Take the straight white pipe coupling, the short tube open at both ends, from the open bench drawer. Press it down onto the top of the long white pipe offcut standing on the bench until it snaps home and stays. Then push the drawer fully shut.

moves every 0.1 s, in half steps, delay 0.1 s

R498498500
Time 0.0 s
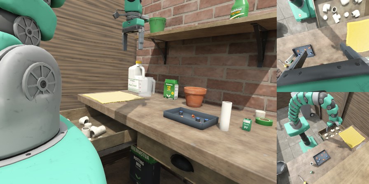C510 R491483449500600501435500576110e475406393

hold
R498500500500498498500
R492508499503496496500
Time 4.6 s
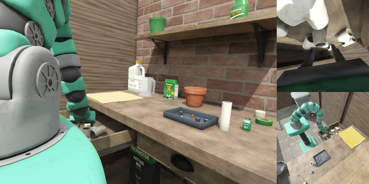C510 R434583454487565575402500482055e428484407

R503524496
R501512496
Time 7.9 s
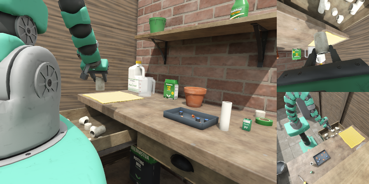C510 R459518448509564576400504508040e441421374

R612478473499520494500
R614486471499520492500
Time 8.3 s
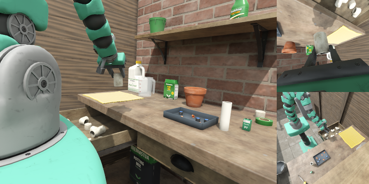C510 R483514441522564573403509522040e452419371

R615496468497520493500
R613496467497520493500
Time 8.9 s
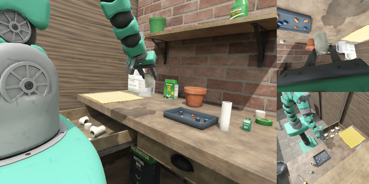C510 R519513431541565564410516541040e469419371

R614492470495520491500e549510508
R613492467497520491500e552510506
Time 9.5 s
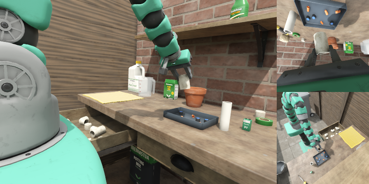C510 R555513421556565551421523557040e488422372

R587510475499508496500
R578514480501506496500
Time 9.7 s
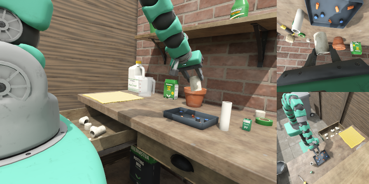C510 R565514418559565548423525559040e495424371

R562518481
R547516485
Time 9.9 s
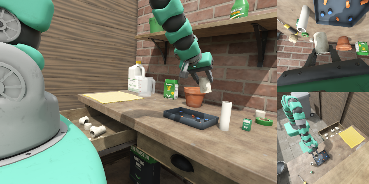C510 R573516416560565547425525561040e501426371

R530506493
R515502496
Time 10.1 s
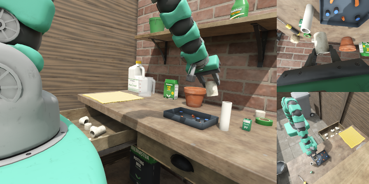C510 R577518414560564547425526561040e505427370

hold
hold
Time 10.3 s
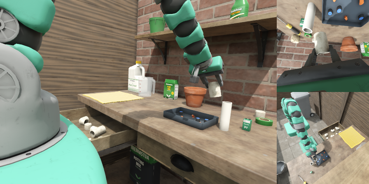C510 R578518414560564547425526561040e506428370

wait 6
R500498498
R503498496
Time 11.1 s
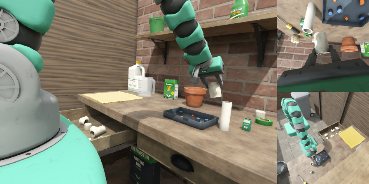C510 R578518414560564547425526561040e506428370

R505498495
R505498493
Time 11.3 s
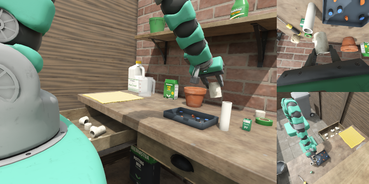C510 R579518414560564547425526561040e506428369

R506498491
R507500491
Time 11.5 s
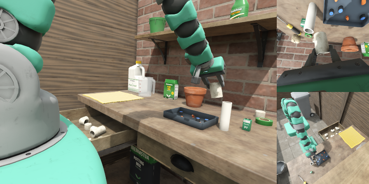C510 R579518413560564547425526561040e507428369

R507502491
R507502491
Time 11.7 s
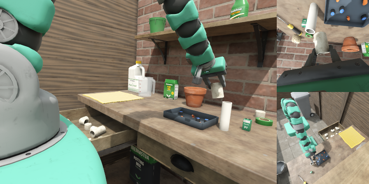C510 R580519412560564547425526561040e508428368

R506502491
R507502493
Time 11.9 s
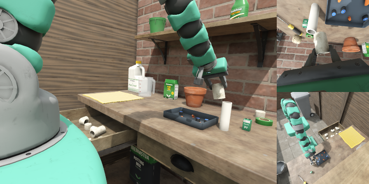C510 R581519411560564548425526561040e509428367

R507502493
R507500491
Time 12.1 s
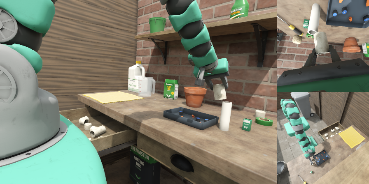C510 R582520411560564547425526561040e510429367

R506500491
R506502491
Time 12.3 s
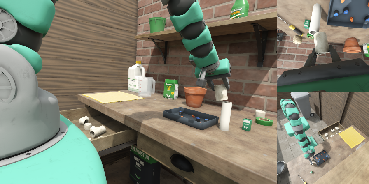C510 R583520410560564547425526561040e511429366

R506502491
R507500491
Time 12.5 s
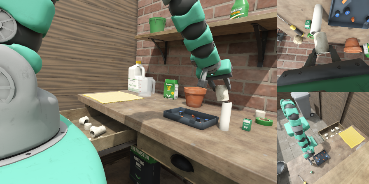C510 R584521409560564547425526561040e512429366

R507498491
R506496491
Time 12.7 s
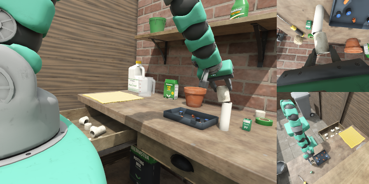C510 R584521408560564547425526561040e513429365

R506496491
R506496491
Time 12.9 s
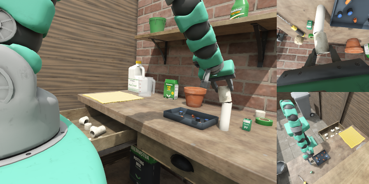C510 R585521407560564547425526561040e514429364

R505498493
R503498492500502500500
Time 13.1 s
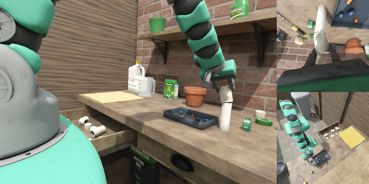C510 R586521406560564547425526561040e515429363

R503498492502504502500
R505498493507508505500
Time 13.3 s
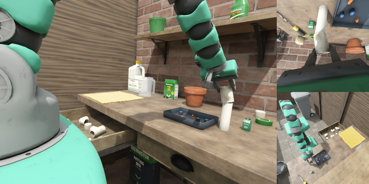C510 R586521405561564547426525562040e515429363

R505498493511512508500
R505498495513512510500
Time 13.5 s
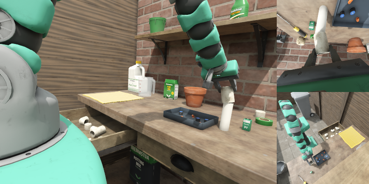C510 R587521405561564547427521565040e517429361

R505496495513514510500
R505498493513514510500
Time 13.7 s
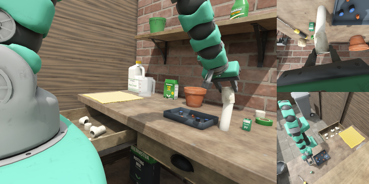C510 R588521404560564547430515570040e518429359

R503498494511512508500
R503498494511512508500
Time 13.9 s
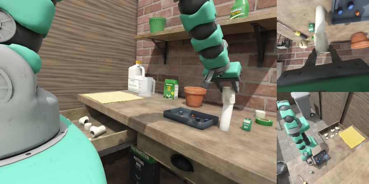C510 R588522404560564547433509574040e520429358

R503498496511510508500
R503498496509508507500
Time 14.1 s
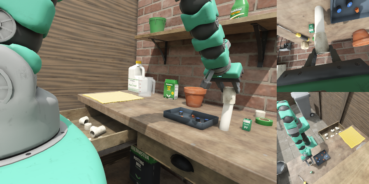C510 R588521403561564547436504577040e521429357

R503498496507508505500
R500498498504506503500
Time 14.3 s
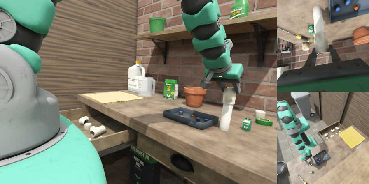C510 R589522403560564547438500579040e521429356

R498500500
hold
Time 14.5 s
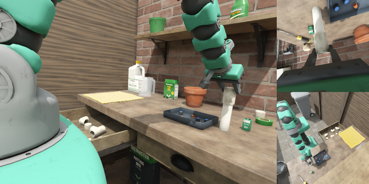C510 R589522403561564547440499580040e521429356

R498500502
R498504500498498498500
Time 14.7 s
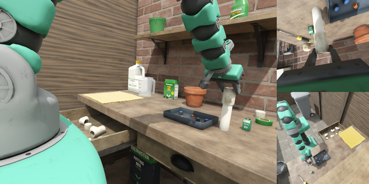C510 R589522403561564547440499580040e521429357

R498506502
R498506500
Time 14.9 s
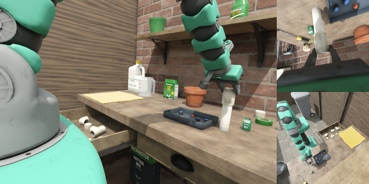C510 R589523403561564547439500579040e521430358

R498508500
R498510500500498500500
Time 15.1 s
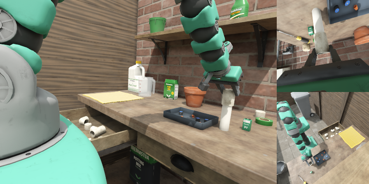C510 R589524403561564547439500579040e521431358

R500510500
R500508498
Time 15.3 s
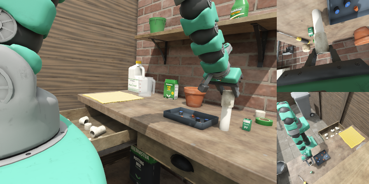C510 R589525403560564547438500579040e522432358

R498508500
R498508500
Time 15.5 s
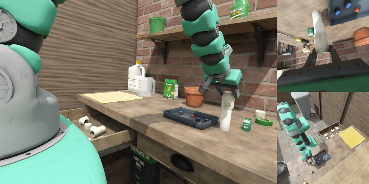C510 R589527403560564547438500579040e522433358

R498506500
R500506500
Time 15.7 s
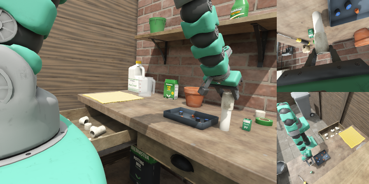C510 R589528403560564547438500579040e522433359

R500508498
R500510498
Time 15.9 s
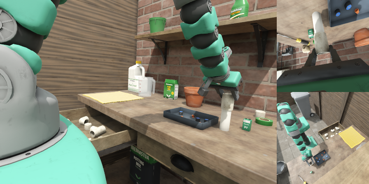C510 R588528403561564548438500579040e523434359

R500514500
R500518500
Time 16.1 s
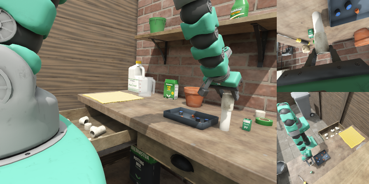C510 R588528403561563548438500579040e523434359

R500498500
hold
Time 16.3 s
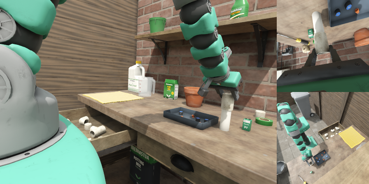C510 R588528403561563548438500579040e522434359

R500496500500500500500
hold
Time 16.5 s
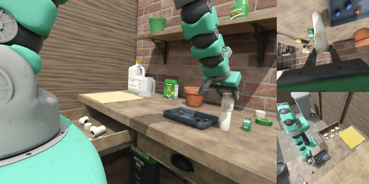C510 R589528403560564547438500579040e523434359

hold
R500496500
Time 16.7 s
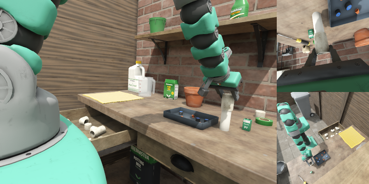C510 R589528403561564547438500579040e523434359

R500496500500500500532
hold
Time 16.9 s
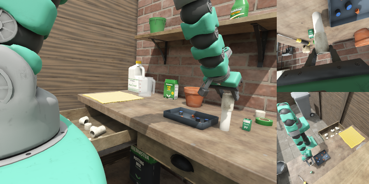C510 R589528403561564547438500579040e523434359

R496496497
hold
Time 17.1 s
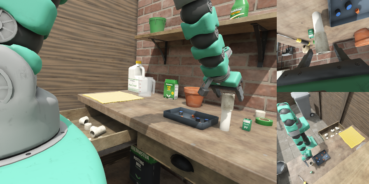C510 R588528403561564547438500579072e522433359

R489492492
R478486484
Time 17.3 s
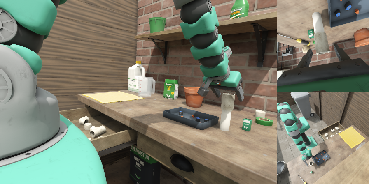C510 R588528403561564547438500579072e522433358

R466478474
R455474465
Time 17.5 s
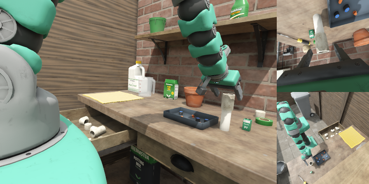C510 R584525400561564548438500579072e519430357

R453474462
R461478467
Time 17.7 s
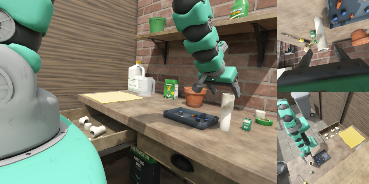C510 R579522396561563548438500579072e515427354

R471484477
R482490487
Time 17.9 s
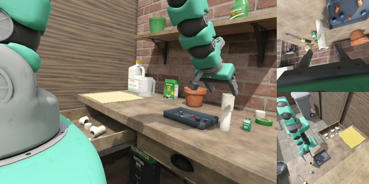C510 R576521393561564548438500579072e512425352

R493496495
R498498498
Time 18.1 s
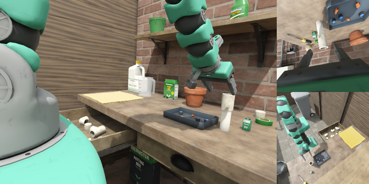C510 R575521393561564547438500579072e511424351

hold
hold
hold
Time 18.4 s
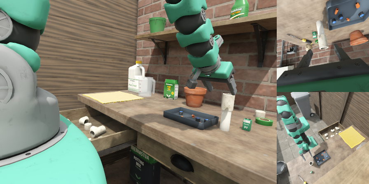C510 R575521393561564547438500579072e511424351

R498498502
R491498505500500502497
R477500517498498502500
